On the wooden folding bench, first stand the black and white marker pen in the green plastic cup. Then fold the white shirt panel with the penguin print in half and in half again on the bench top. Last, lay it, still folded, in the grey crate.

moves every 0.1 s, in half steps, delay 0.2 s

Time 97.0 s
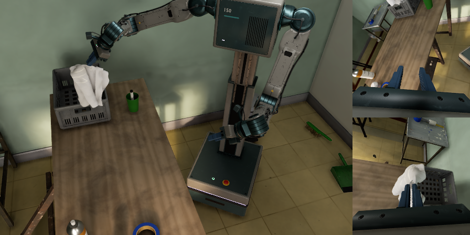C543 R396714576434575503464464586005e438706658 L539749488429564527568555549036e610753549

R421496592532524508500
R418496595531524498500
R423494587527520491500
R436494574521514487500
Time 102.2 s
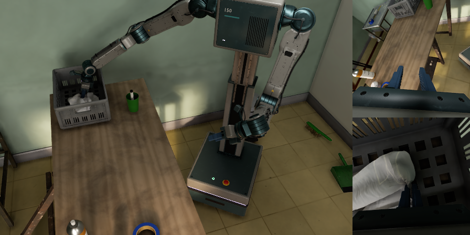C543 R356819643466594494485501599005e451724669 L540749488428564527568555549036e610753549

R497504518
R497504518502500499512
R498504520
R499504517502500499511
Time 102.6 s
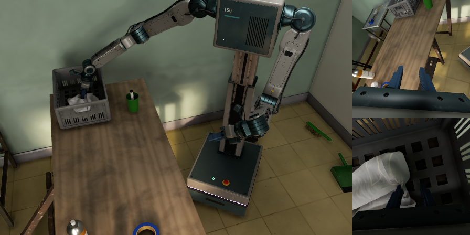C543 R355820646466594494485501599040e450724668 L540749488428564527568555549036e610753549

R500504519
R501502516
hold
R501498508
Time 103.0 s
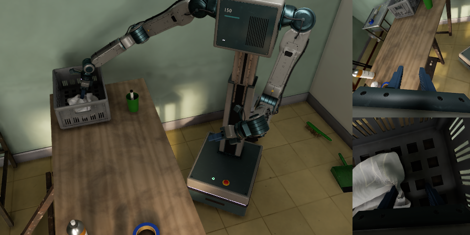C543 R354820648466594494485501599063e450724668 L540749488428564527568555549036e610753549

R501488504
R501474504
R502460499507500496500
R504448494511502490500
